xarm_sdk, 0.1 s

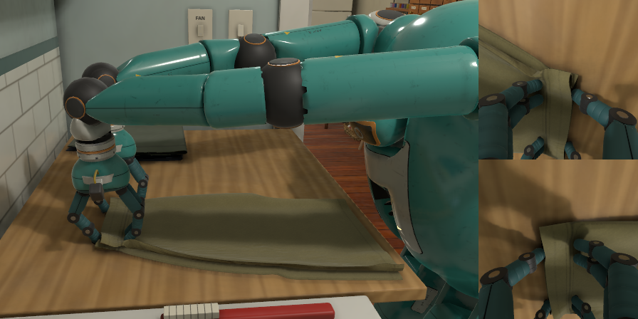R 630 -57 18, -7 7 -99, -100 -1 7, 39, tips 0 -27 144, 12 29 145, -12 29 146. L 629 64 17, -7 -6 -100, 100 0 -7, 38, tips 0 26 143, 12 -29 145, -12 -28 145. Base. Camera 512 813 412, -12 -94 -33, -99 12 2
right.set_servo_cartesian([629.6, -57.2, 18.1, 175.9, 4.0, -89.5])
right.set_gripper_position(261)
right.move_thumb(0.0, -26.9, 144.2)
right.move_index(11.5, 29.1, 145.4)
right.move_middle(-11.5, 28.6, 145.8)
left.set_servo_cartesian([629.3, 63.7, 17.1, -176.0, 3.6, 90.3])
left.set_gripper_position(254)
left.move_thumb(0.0, 25.8, 143.4)
left.move_index(11.5, -29.5, 145.2)
left.move_middle(-11.5, -28.3, 145.5)
base.move(0.0, 0.0, 0.0)

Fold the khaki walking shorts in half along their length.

right.set_servo_cartesian([631.1, -56.9, 14.1, 176.4, 3.6, -89.5])
right.set_gripper_position(60)
right.move_thumb(0.0, -10.9, 139.1)
right.move_index(11.5, 13.1, 142.5)
right.move_middle(-11.5, 13.7, 142.8)
left.set_servo_cartesian([628.4, 64.2, 15.1, -175.8, 3.4, 90.4])
left.set_gripper_position(40)
left.move_thumb(0.0, 8.8, 138.3)
left.move_index(11.5, -12.5, 142.3)
left.move_middle(-11.5, -13.3, 142.5)
base.move(-0.1, 0.0, 0.0)
